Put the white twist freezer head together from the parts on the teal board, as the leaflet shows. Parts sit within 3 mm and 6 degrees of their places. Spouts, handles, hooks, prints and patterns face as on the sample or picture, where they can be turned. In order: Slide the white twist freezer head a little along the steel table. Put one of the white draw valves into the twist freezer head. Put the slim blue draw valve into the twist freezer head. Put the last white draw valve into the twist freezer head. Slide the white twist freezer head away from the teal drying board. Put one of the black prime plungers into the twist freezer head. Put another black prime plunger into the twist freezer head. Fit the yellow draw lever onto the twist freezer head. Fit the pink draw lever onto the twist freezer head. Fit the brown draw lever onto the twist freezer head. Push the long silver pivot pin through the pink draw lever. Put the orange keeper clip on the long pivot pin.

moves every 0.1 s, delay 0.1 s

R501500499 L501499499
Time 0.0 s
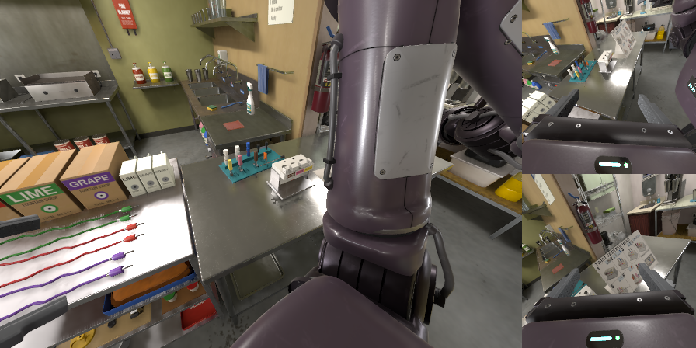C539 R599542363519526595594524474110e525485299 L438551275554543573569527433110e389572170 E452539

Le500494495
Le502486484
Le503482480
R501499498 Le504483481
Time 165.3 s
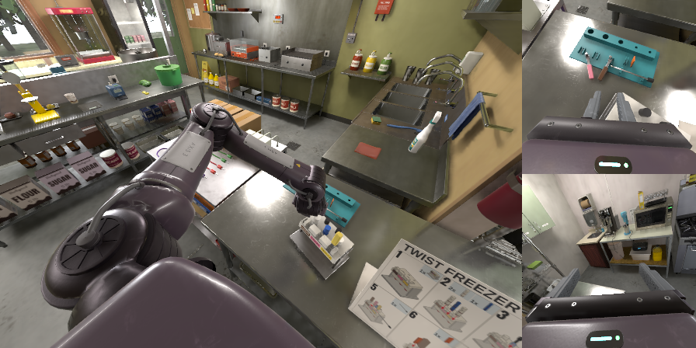C544 R637541134595526483477524406110e570483205 L549647360526578558591501459029e470554344 E540544

L492533537501488499500
L492532538500488499500
L493531535500489499500
L494529530501491500500
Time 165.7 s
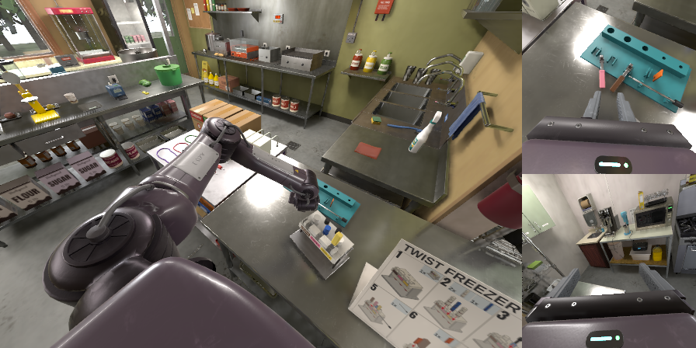C544 R637541134595526483477524406110e570483205 L546660375517577561596500474029e473561343 E540544

L497527522501494500500
L499524514500497499500
L500520507
L500514503
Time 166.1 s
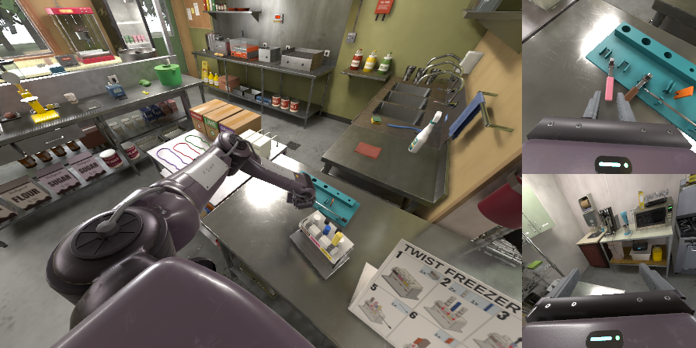C544 R637541134595526483477524406110e570483205 L545672386510577563599500483029e478569340 E540544

L499508501500500500500
hold
hold
hold
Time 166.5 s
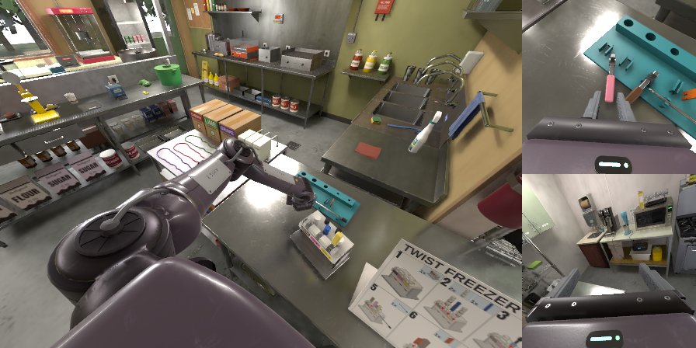C544 R637541134595526483477524406110e570483205 L545677387510577563599500484029e480572339 E540544

L500503504500500500497
L502507509500501500497
L502510510
L502511510501501499500
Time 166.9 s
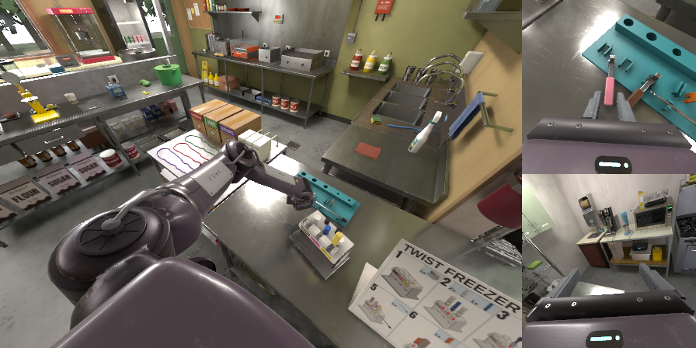C544 R637541134595526483477524406110e570483205 L546679390511577563599500483026e481573338 E540544

L501511508
L500511505
L500510504
L499508503
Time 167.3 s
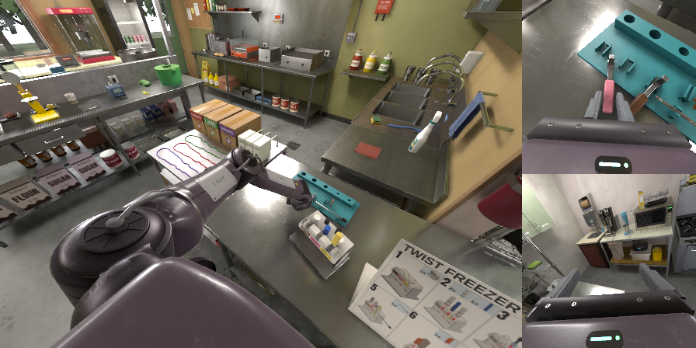C544 R637541134595526483477524406110e570483205 L547684393512576563598500482026e484577336 E540544

L500504501
L499501500
hold
hold
L499499500500500500497
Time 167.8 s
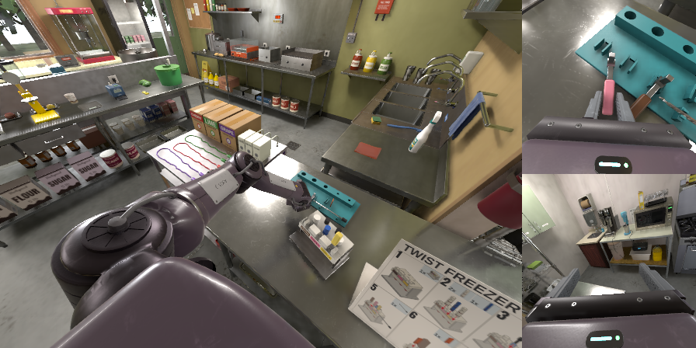C544 R637541134595526483477524406110e570483205 L547686393512576563598500482026e485579335 E540544

hold
L499499499
L498499499500500500497
hold
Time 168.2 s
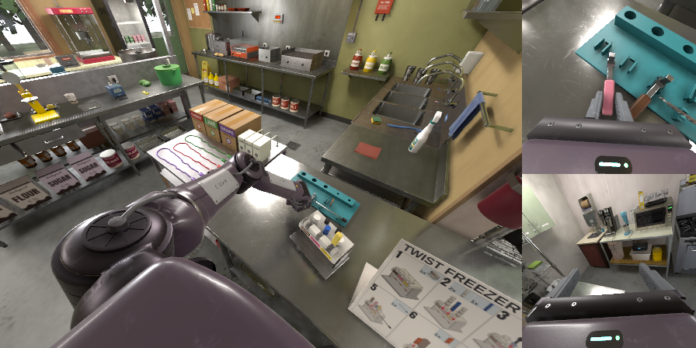C544 R637541134595526483477524406110e570483205 L547686394512576563598500482020e485579335 E540544

L499499500500500500497
hold
hold
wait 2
L499492499500500500496e501494502
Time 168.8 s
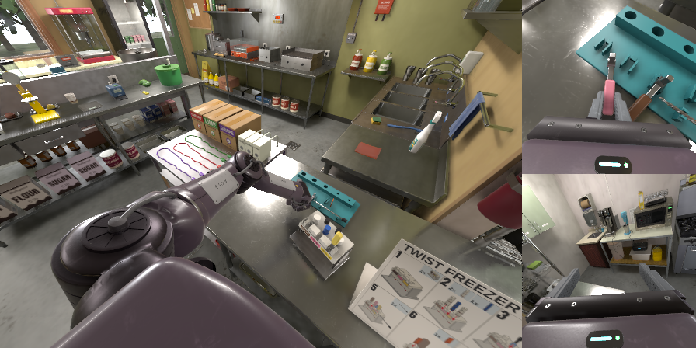C544 R637541134595526483477524406110e570483205 L547686394511576563598500482018e486579335 E540544

L499485499500500500509e498488505
L497478499e495484507
L496474496
L493469492
